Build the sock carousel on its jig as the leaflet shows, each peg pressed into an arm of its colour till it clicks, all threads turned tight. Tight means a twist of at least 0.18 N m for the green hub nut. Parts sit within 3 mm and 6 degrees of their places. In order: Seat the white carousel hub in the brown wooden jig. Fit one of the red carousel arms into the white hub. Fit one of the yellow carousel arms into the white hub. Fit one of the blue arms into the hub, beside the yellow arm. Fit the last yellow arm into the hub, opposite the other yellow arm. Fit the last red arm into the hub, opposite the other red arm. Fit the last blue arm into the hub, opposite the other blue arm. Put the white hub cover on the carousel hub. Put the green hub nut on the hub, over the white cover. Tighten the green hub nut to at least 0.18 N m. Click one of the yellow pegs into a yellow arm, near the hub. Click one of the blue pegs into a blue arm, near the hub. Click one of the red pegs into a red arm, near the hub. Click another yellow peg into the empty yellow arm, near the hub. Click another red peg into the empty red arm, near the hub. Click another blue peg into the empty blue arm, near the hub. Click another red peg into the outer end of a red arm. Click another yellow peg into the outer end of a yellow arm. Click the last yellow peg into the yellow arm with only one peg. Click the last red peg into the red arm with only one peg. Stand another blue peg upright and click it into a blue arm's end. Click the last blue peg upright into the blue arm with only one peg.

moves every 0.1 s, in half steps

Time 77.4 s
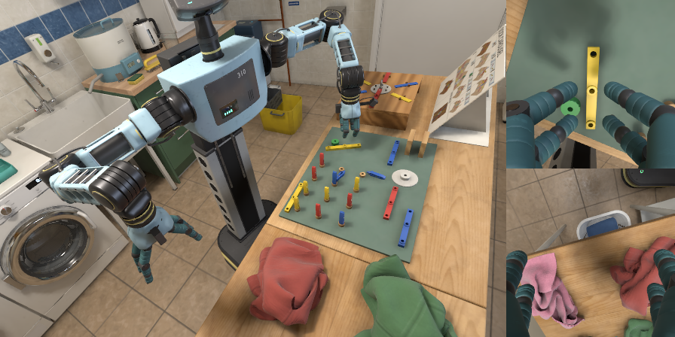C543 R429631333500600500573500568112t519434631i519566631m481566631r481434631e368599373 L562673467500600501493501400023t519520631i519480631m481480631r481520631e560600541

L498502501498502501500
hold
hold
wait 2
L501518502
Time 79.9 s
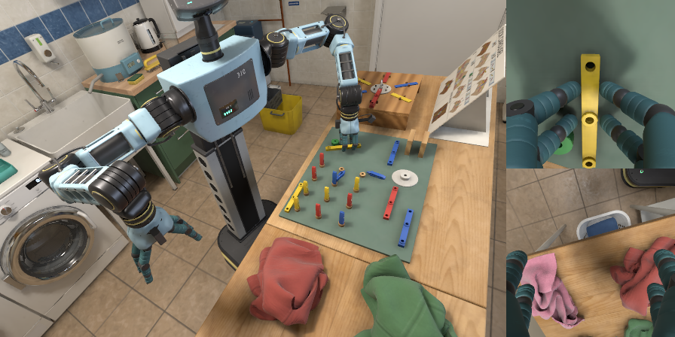C543 R429631333500600500573500568112t519434631i519566631m481566631r481434631e368599373 L562690466500600500492500400016t519515631i519483631m481479632r481517632e562604536

hold
Lr500493499
Lr500493499
Lr500492499
hold
hold
Lr500491498
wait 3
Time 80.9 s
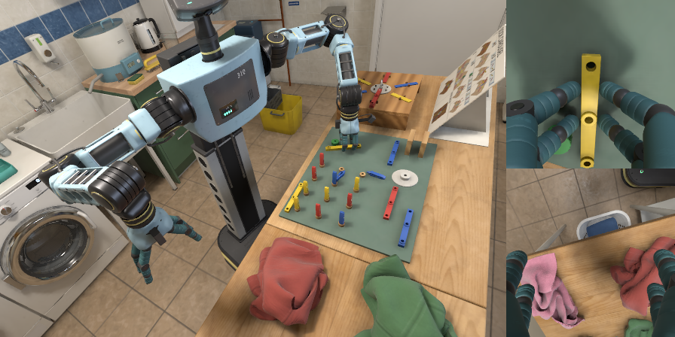C543 R429631333500600500573500568112t519434631i519566631m481566631r481434631e368599373 L562689465500600499492499400016t519515631i519483631m481481631r481515633e562604537

hold
Lt500495499i500507498m500506499r500489496
Lt500486494i500521491m500521492r500475488
Lt500478489i500532482m500532483r500464478
Lt500477487i500535478m500533480r500464476
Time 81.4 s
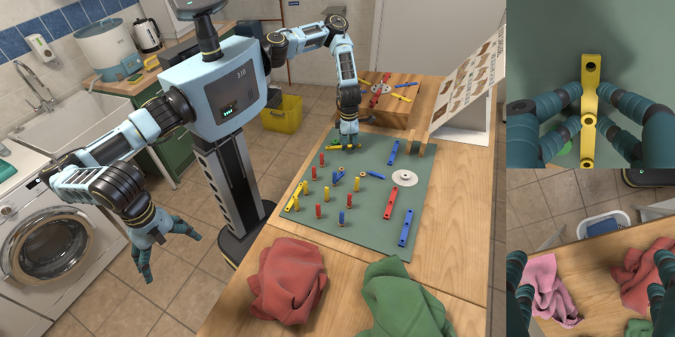C543 R429631333500600500573500568112t519434631i519566631m481566631r481434631e368599373 L562690466500600499492499400010t519512630i519486630m481485630r481511631e562604537

hold
hold
L501480506
L504456509502496499500
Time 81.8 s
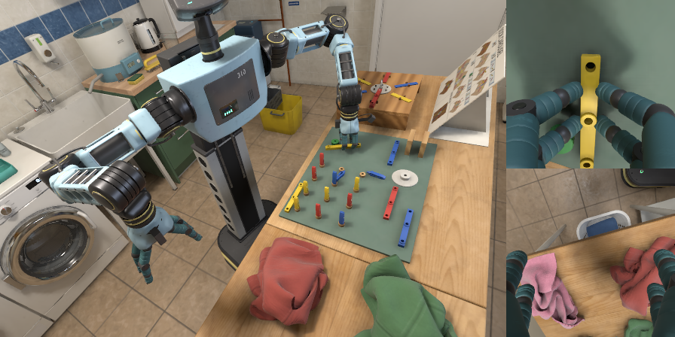C543 R429631333500600500573500568112t519434631i519566631m481566631r481434631e368599373 L562688466500600500492500400009t519512630i519486630m481485630r481511631e562604537

L520428519500480500500
L541414536500458500500
L565408560500430500500
Re500498500 L587406579500408500500e446478564
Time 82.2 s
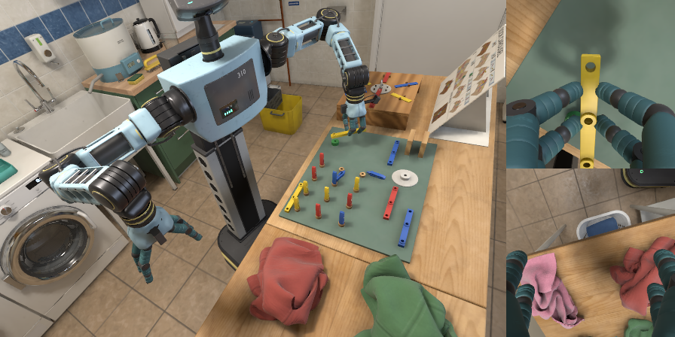C543 R429631333500600500573500568112t519434631i519566631m481566631r481434631e368599373 L570674473501600499519499402009t519512630i519486630m481485630r481511631e557599544

L600408593500394500500e448486559
L606416597501388502500e455494545
L607438598501384502500e467496533
L609464599501384502500e479498521
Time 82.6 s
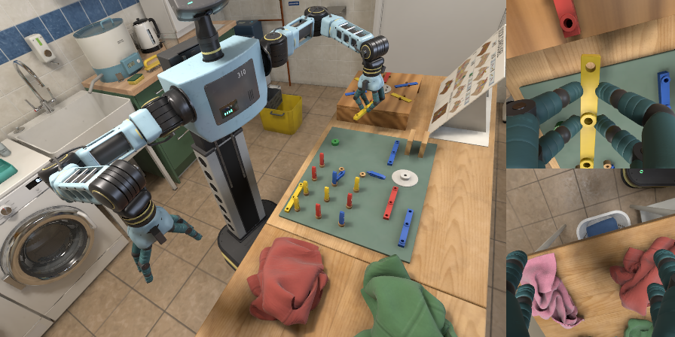C543 R429631333500600500573500568112t519434631i519566631m481566631r481434631e368599373 L585662487500600499569499428009t519512630i519486630m481485630r481511631e548597553

L610484601502382499500e491500509
L612494600502382499500e500502500
L610498601502380499500e509502491
L610500601502382499500t500479489r500466478e518502485
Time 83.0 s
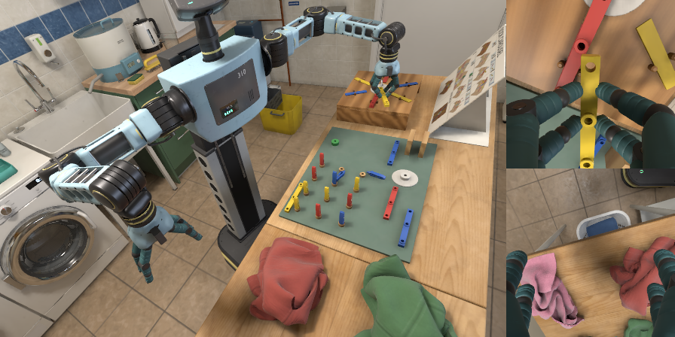C543 R429631333500600500573500568112t519434631i519566631m481566631r481434631e368599373 L607660506499600500600501498009t519512630i519486630m481485630r481511631e548597554

L600506593502392499500
L588514581503406497500
L562528558503434497500
L536536534503460497500
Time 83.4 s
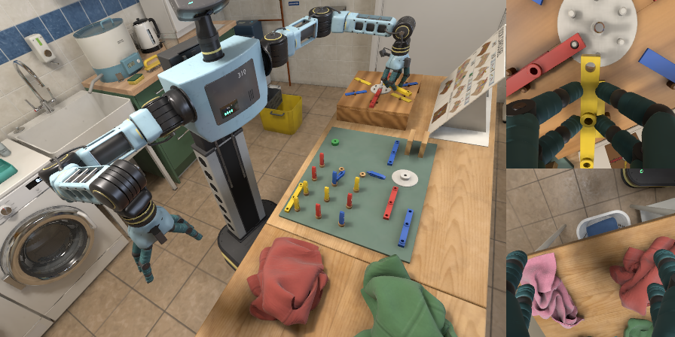C543 R429631333500600500573500568112t519434631i519566631m481566631r481434631e368599373 L621663518499600500588501547009t519512630i519486630m481485630r481511631e552598550

L514530516501482497500
L503516507
hold
hold
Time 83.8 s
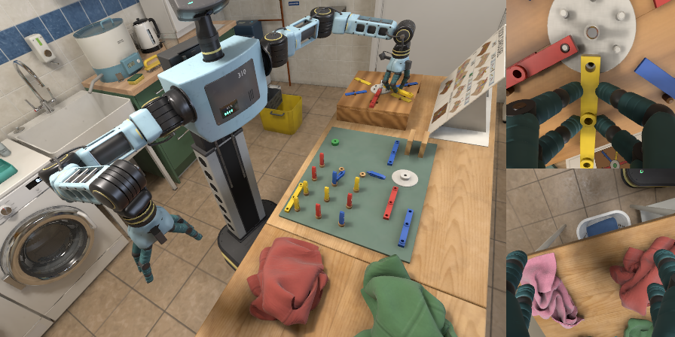C543 R429631333500600500573500568112t519434631i519566631m481566631r481434631e368599373 L622666519500600500586500551009t519512630i519486630m481485630r481511631e553598549

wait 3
L497498499i500535477m500532480
L497498497
hold
hold
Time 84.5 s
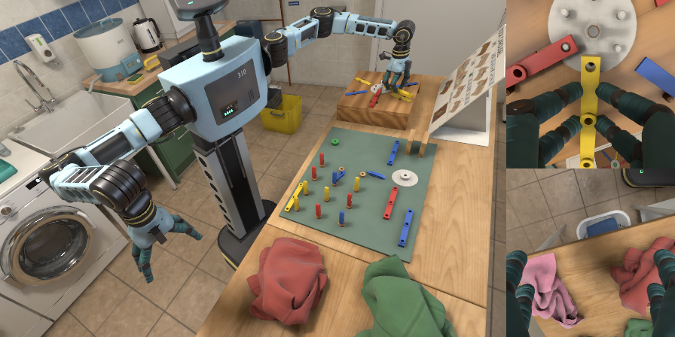C543 R429631333500600500573500568112t519434631i519566631m481566631r481434631e368599373 L622666519500600500586500551009t519512630i519486630m481485630r481511631e553598549

hold
L498504501
L498508501502502499500
L498514501
L498516501
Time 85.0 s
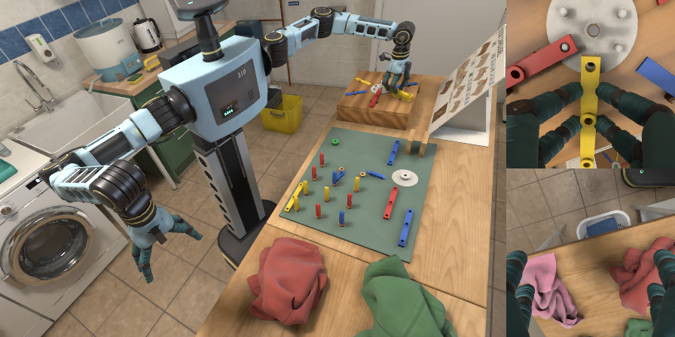C543 R429631333500600500573500568112t519434631i519566631m481566631r481434631e368599373 L622668519500600501586499550009t519512630i519486630m481485630r481511631e553598549

L498516501
L498516501499500498500
L499512503
hold
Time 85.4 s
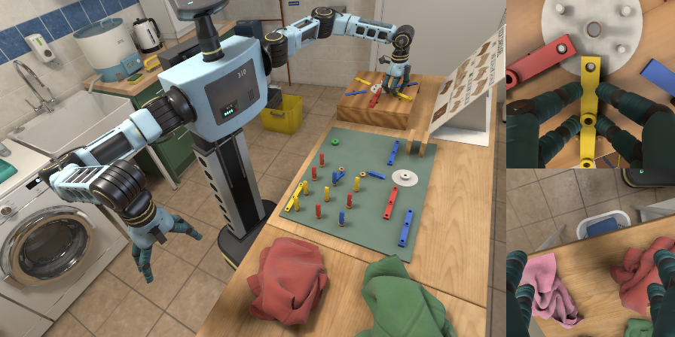C543 R429631333500600500573500568112t519434631i519566631m481566631r481434631e368599373 L622670519501600501586499550009t519512630i519486630m481485630r481511631e553598549

hold
hold
hold
L498500501t500489496i500520491m500518492r500482492
L498498501t500501500i500500501m500501500r500501500
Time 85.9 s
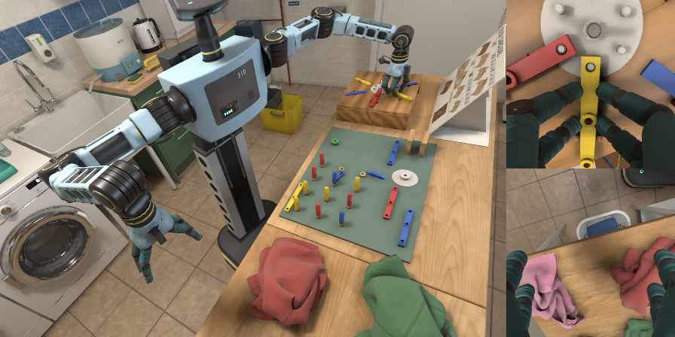C543 R429631333500600500573500568112t519434631i519566631m481566631r481434631e368599373 L622671519501600501586499550009t519512630i519486630m481485630r481511631e553598549

Lt500502500i500498500m500498500r500502500
Lt500503500i500496500m500496500r500503500
Lt500503499r500503499
L498496501m500497500
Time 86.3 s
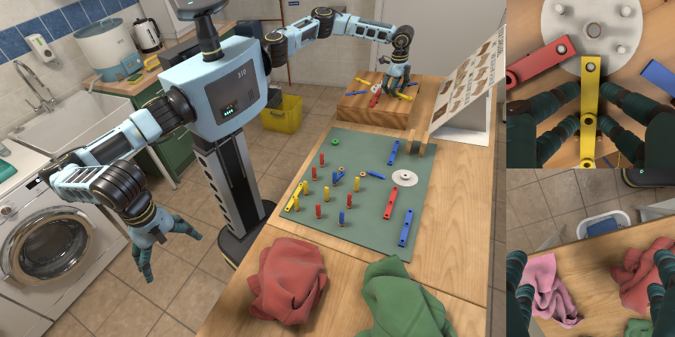C543 R429631333500600500573500568112t519434631i519566631m481566631r481434631e368599373 L622671519501600501586499550018t519516630i519482631m481481630r481515631e553598549

L498478501t500502500i500498500m500499500r500505500
L497458497500502500500t500502501
L492448482500508500500t500502501
L484448461500516500500t500502501i500499500m500500501r500502500
